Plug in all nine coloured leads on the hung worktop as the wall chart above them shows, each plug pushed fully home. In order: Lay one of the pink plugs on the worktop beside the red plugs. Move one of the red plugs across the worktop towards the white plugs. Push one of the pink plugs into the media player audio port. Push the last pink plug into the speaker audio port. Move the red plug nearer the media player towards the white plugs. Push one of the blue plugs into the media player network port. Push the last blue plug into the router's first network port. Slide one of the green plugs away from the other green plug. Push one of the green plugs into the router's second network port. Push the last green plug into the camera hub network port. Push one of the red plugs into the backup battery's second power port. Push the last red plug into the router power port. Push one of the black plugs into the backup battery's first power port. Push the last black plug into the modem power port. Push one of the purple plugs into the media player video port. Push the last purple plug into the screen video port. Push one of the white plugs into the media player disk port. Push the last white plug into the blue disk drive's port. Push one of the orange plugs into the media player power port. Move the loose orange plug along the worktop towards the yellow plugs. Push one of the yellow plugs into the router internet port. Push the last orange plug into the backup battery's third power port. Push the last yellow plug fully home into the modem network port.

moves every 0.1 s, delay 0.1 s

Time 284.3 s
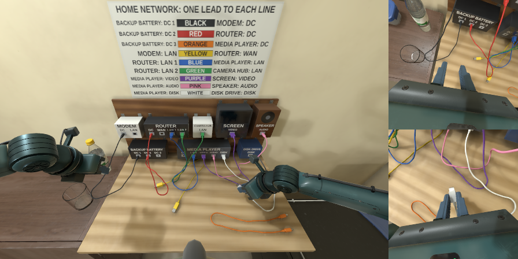C535 R551632332472586541582500557015e625566266 L421597325499587549600500501030e368541245 E500534

R535496521500519500500
R534497523500519500500
R534498527500519500500
R530501534500518500500
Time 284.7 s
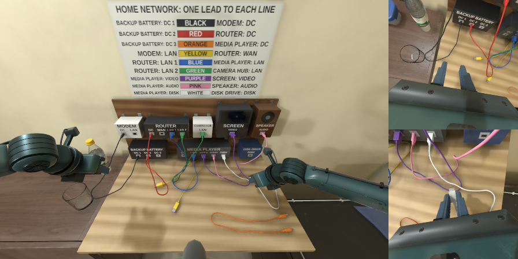C535 R566631342484587547595500532015e626564264 L421597325499587549600500501030e368541245 E500534

R526503542500516500500
R520505548500513500500e483506526
R515506548501510500500
R508508541501508499500
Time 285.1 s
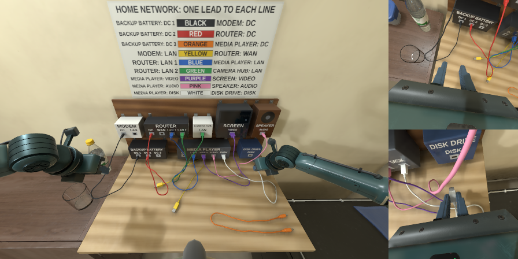C535 R576633360494587549599501511015e622567271 L421597325499587549600500501030e368541245 E500534

R504510532500506499500
R501508523500504500500
R500505515501503500500
R500503507
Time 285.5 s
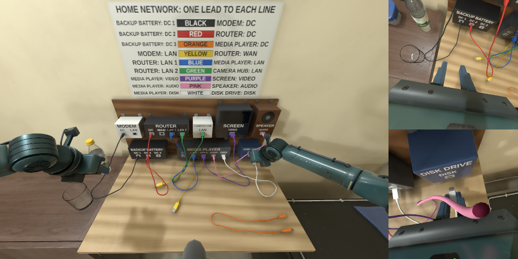C535 R578636372499587550600500502015e613570280 L421597324499587549600500501030e368541245 E500534

R500501502
hold
hold
R500500500
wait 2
R500500501
R500500503
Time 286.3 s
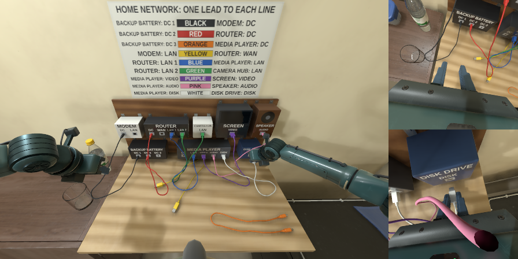C535 R578637374499586551600500502015e612571281 L421597325499587549600500501030e368541245 E500534

R500500505
R500500506
R500500506
R500500506
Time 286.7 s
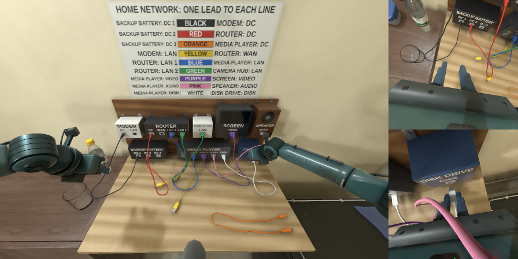C535 R578637376499586551600500502015e611571282 L421597325499587549600500501030e368541245 E500534

R500499506
R500499506
R500500505499500500500
R500500505
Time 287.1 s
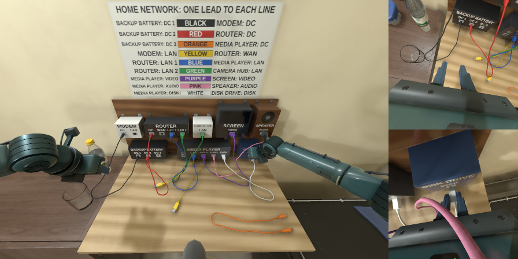C535 R577637378499586551600500502015e609571284 L421597325499587549600500501030e368541245 E500534

R500500505
R500499507
R500499507
R500499508
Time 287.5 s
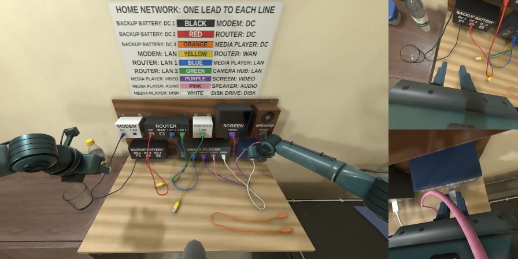C535 R578637380500587549600500502015e607571286 L421597325499587549600500501030e368541246 E500534

R500499510
R500499511
R500499511
R500499511
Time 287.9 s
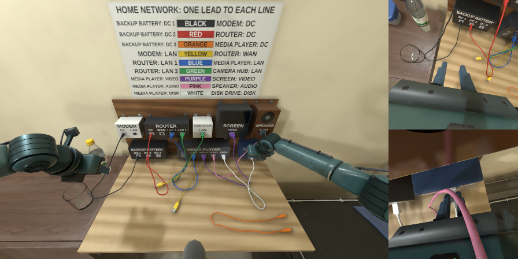C535 R578637381500588548600500501015e606572288 L421597325499587549600500501030e368541246 E500534

hold
hold
R500501502501500500500
hold
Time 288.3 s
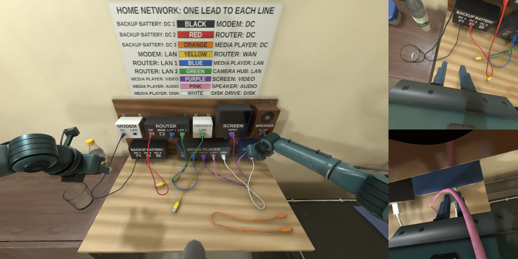C535 R578637382500588548600499502015e605572288 L421597325499587549600500501030e368541246 E500534

hold
hold
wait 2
R500501501500500500500
hold
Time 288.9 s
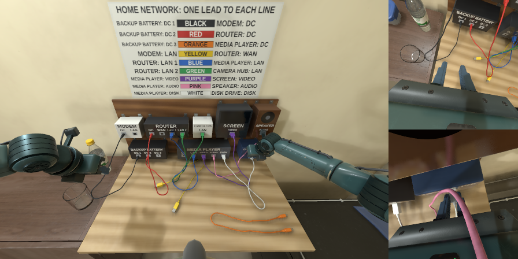C535 R578637381500588548600499501015e606571287 L421597325499587549600500501030e368541246 E500534

hold
hold
R500500500
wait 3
R500500500500500500512
hold
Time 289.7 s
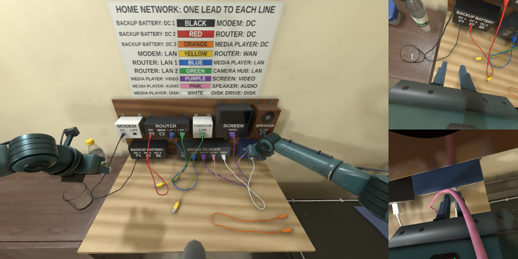C535 R578637381500588548600499501015e606571287 L421597325499587549600500501030e368541245 E500534

hold
hold
R500499500
R500495498501500500500
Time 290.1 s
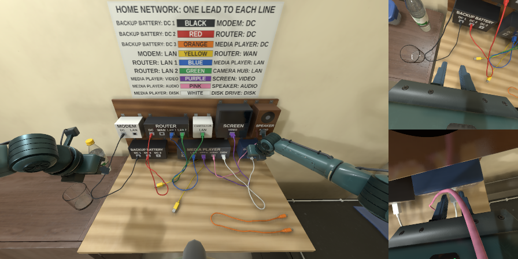C535 R578637381500588548600499501027e606571287 L421597325499587549600500501030e368541245 E500534

R500489493502500501500
R500479485502500501500
R500471477
R500464470
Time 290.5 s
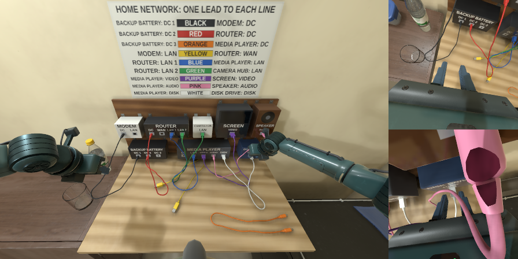C535 R577631376499587550600500501027e610570284 L421597325499587549600500501030e368541245 E500534

R501464465500500500497
R501469459500501500500
R501479456499504500500
R502491461499510500500
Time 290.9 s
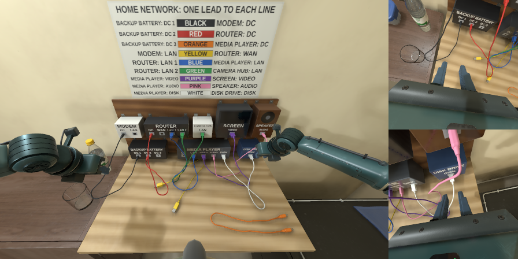C535 R578618363500586551600500501024e621564274 L421597325499587549600500501030e368541245 E500534

R503500470499516500500
R504505477500518500500e503498495
R505506481500518500500
R505506483500519500500
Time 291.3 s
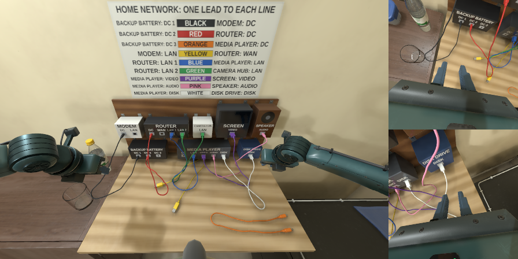C535 R580616349511586549598500478024e625562268 L421597325499587549600500501030e368541245 E500534

R504508483499519500500
R503507485499518500500
R503507485499518500500
R504507485500519500500
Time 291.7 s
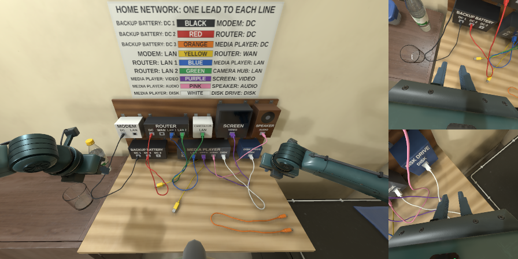C535 R581619342524587544588500452024e624564268 L421597325499587549600500501030e368541245 E500534

R504508486500519500500
R504508486500519500500
R504507485500519500500
R503507484500518500500
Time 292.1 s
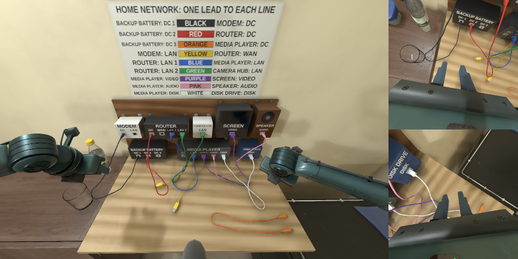C535 R583622336535586536571500430024e623567269 L421597325499587549600500501030e368541245 E500534

R503507485500518500500
R503507485500518500500
R503508484499519500500e496505504
R503508484499519500500
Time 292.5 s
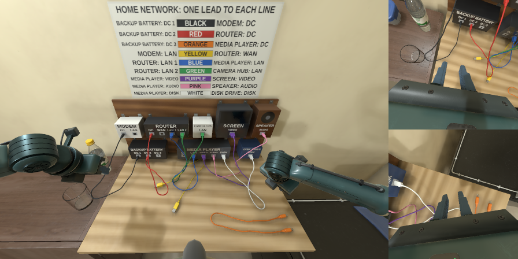C535 R585625329543587525550500413024e621570270 L421597325499587549600500501030e368541245 E500534

R503508485500519500500
R503509484500518500500
R502511483500518500500
R502513483500519500500
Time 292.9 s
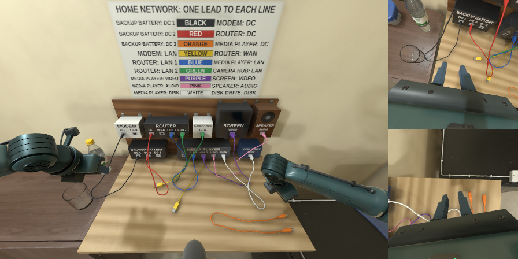C535 R586629322548587512524500403024e619573271 L421597325499587549600500501030e368541245 E500534

R502515483500518500500
R502518482500517500500
R502520482500516500500
R501517487499511500500
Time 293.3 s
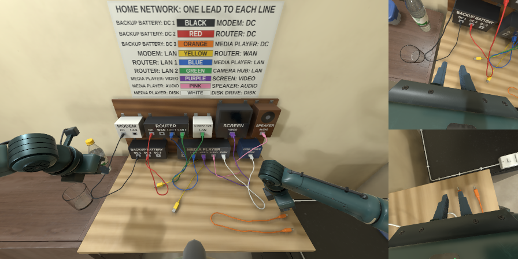C535 R587636315550587499498500400024e618577270 L421597325499587549600500501030e368541245 E500534

R501512492499506500500
R500505496
hold
R500500500
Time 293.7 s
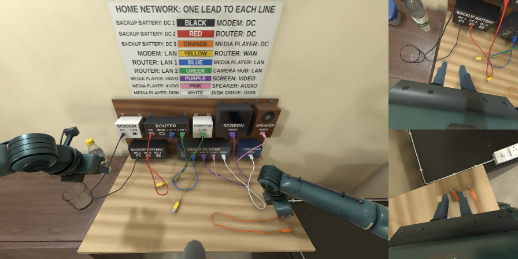C535 R587640312550587495490499400024e617580268 L421597325499587549600500501030e368541245 E500534

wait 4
R500501500500497500497
R500502499500493500497
R501503499500489500500e505495496
R501503499501486500500
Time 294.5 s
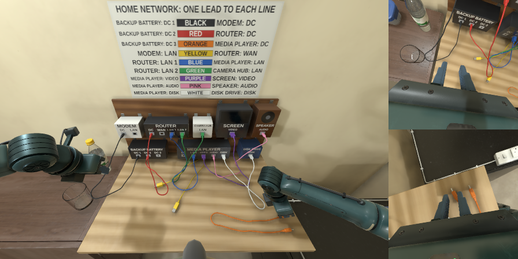C535 R587640312550587497495499400021e618579268 L421597325499587549600500501030e368541245 E500534

R500504499501484500500
R500506498500484500500
R501509499500487500500
R501511499500491500500
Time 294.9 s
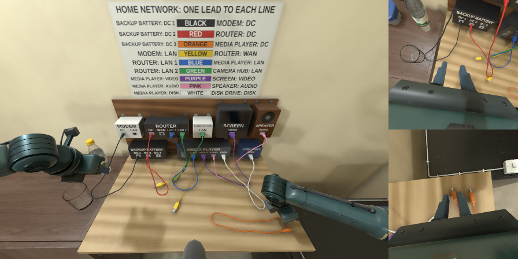C535 R587642311549587508517500401021e620577265 L421597325499587549600500501030e368541245 E500534

R500511499
R500510500500499500500
R500508500
R500506500
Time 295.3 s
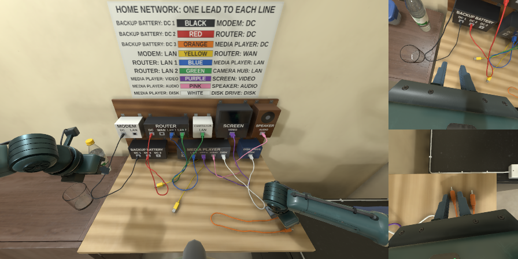C535 R587647311549587512525500403021e621578264 L421597325499587549600500501030e368541245 E500534

hold
hold
R500503500500500501479
hold
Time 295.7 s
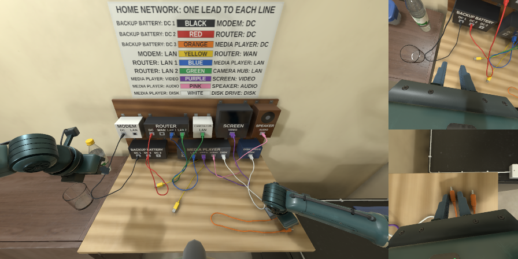C535 R588648311549586512525500403021e620579264 L421597325499587549600500501030e368541246 E500534

hold
R500503501500500500500
hold
hold
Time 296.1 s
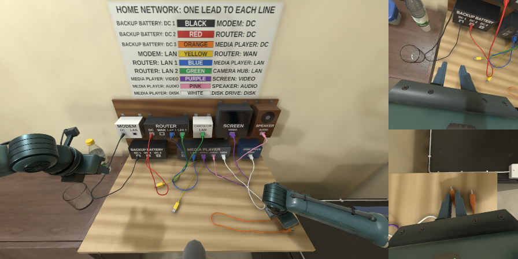C535 R587648311549586512525500403010e620579264 L421597325499587549600500501030e368541246 E500534

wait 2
R500497502
R499489503500499500500
R493478508500494500500e501491507
R486471514500489500500e499490511
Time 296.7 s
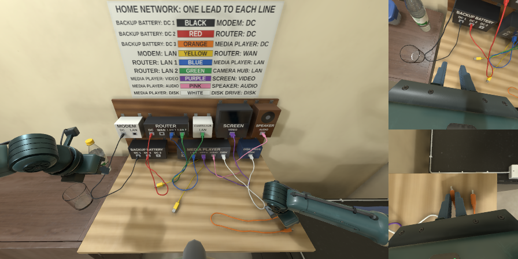C535 R587645311548587513526500404010e620578264 L421597324499587549600500501030e368541245 E500534

R477469519500485500500e495493515
R470471521500482500500e490497519
R460476521500481500500e484502524
R453482518500481500500e478506527
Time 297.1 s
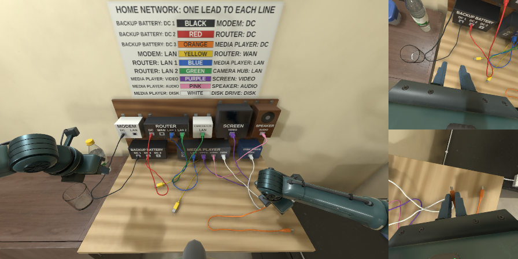C535 R576632320544587524548500412010e619575270 L421597324499587549600500501030e368541245 E500534

R448487516500481500500e472508529
R446490515500482500500e469507529
R445492514501482500500e466506528
R444492514501482500500e465504527
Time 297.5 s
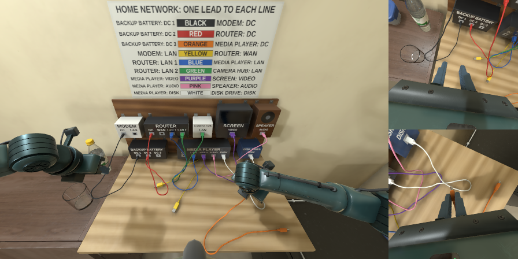C535 R554627326536587535570500429010e607578282 L421597325499587549600500501030e368541245 E500534

R444492514500482500500e464502525
R443492514500481500500e463500523
R443493514500481500500e463498521
R445494515500482500500e464496519
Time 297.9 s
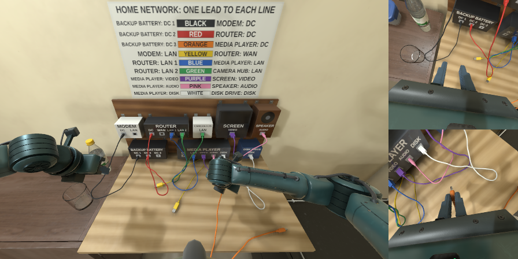C535 R530624332526586544587499450010e591579293 L421597325499587549600500501030e368541245 E500534

R445496517500481501500e464495517
R444498519501481501500e463495514
R445499520501481501500e463494512
R446499520500482501500
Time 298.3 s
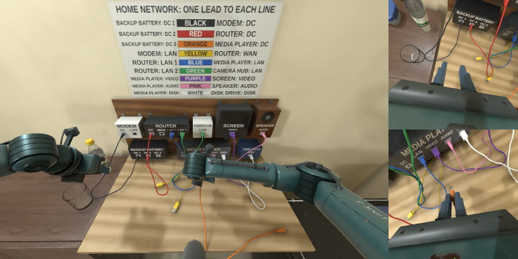C535 R506622339513586549597500475010e576577300 L421597325499587549600500501030e368541245 E500534

R451500518500484501500
R458500515501486501500
R472500511501490500500
R484500507500494500500
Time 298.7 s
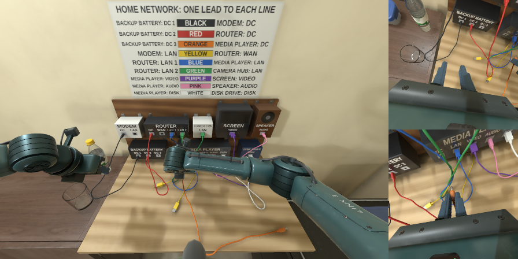C535 R487622346502586551600500497010e561575303 L421597324499587549600500501030e368541245 E500534

R493500503500497501500
hold
R500500500
hold
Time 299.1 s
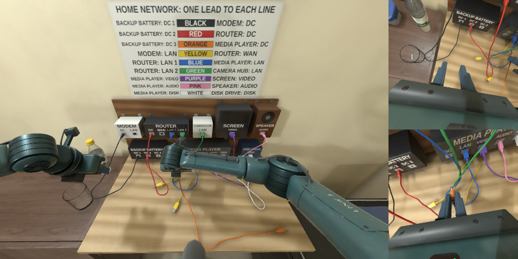C535 R484622347499586551600501501010e558575303 L421597325499587549600500501030e368541245 E500534

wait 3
R498502504
R495504510
R491507519
R488510528e479495501
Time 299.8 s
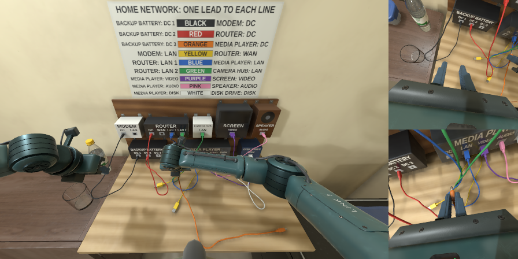C535 R483623349499586551600500501010e556575303 L421597325499587549600500501030e368541245 E500534

R490517537
R495522541
R505525536
R512524527
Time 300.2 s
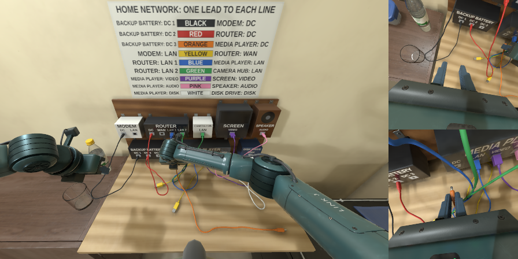C535 R479630363499586551600500501010e546574303 L421597325499587549600500501030e368541245 E500534

R514517517
R511508510
R507503504
hold
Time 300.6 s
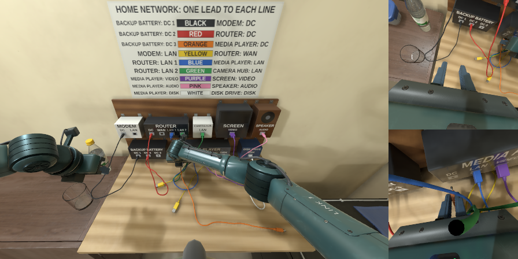C535 R483637372499586551600501501010e545575301 L421597325499587549600500501030e368541245 E500534

hold
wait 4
R500500502
R501500504
R502500505
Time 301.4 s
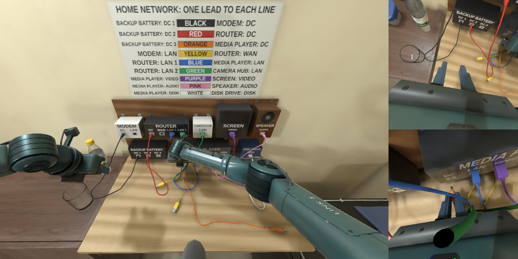C535 R484637372499586551600500501010e545576302 L421597325499587549600500501030e368541245 E500534

R502500505
R501500506
R501499506
R501499506
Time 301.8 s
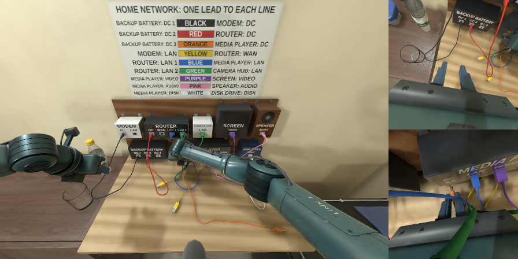C535 R485637374499586551600500501010e544575301 L421597325499587549600500501030e368541245 E500534

R500500505
R500500506
R500500506
R501500506
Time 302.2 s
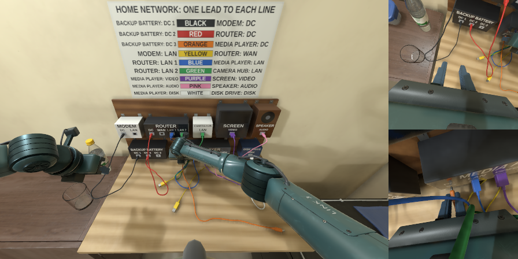C535 R485637377499586551600501501010e542575301 L421597325499587549600500501030e368541245 E500534

R500499507
R500499508500500499500
R500499509
R501500510
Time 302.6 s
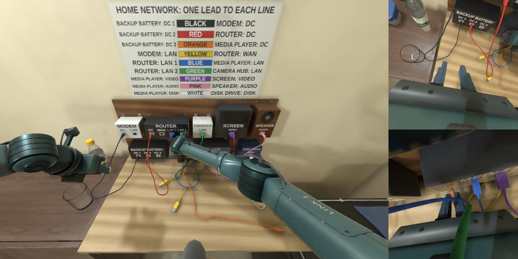C535 R485637378500586551600500501010e539574301 L421597325499587549600500501030e368541246 E500534

R501500512
R501500510
R501500512
R500502502500500500500
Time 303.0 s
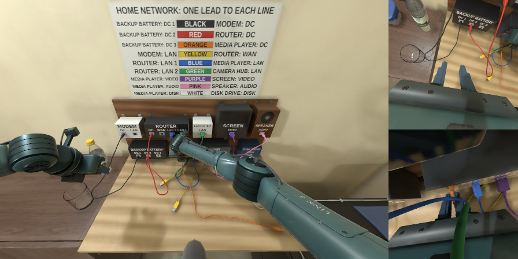C535 R485637380500587550600500501010e536573301 L421597325499587549600500501030e368541246 E500534

R500501502
hold
hold
hold
